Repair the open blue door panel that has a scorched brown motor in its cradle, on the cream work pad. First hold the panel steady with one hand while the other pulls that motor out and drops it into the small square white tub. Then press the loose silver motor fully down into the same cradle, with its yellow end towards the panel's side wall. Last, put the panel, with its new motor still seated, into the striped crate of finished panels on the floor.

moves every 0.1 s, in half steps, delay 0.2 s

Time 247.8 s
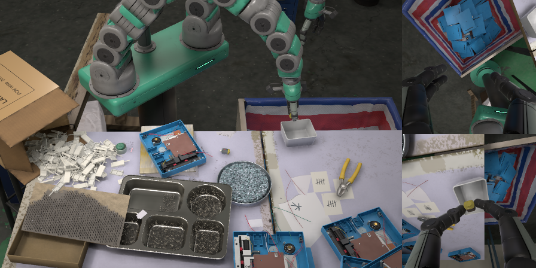C545 R582781552519598495505504600030t500486645i512516647m488549647e521673570 L600753629500600499438499421080t500549646i512452647m488452646e556644652

R515548502
R511534501
R504518499
hold
hold
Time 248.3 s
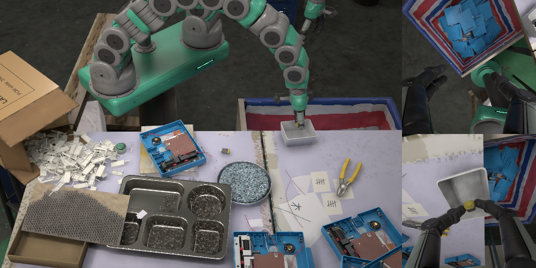C545 R589793554520598495506504600030t500486645i512516647m488549647e529683570 L600753630500600499438500421080t500549646i512452647m488452646e556644652

hold
Rt500504498i500494498
Rt500501500i500498500
Rt500499500i500501500
hold
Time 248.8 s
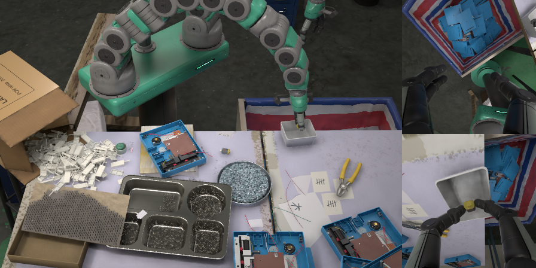C545 R589794554520598495506504600030t500486645i512517647m488549647e529683570 L600753630500600499438500421080t500549646i512452647m488452646e556644652

Rm500499500
Rm500497500
Rm500496500
Rt500493500i500506500m500496500
Rt500490501i500507500m500496500
